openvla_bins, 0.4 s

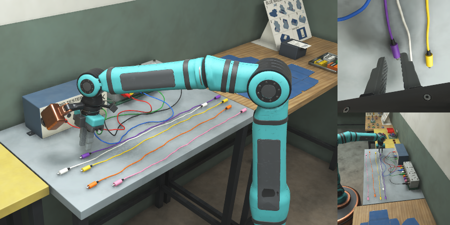R -283 108 1440, -19 91 37, 69 39 -60, 23. Camera 865, 6 -87 -49

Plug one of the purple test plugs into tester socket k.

128 131 129 128 128 128 52
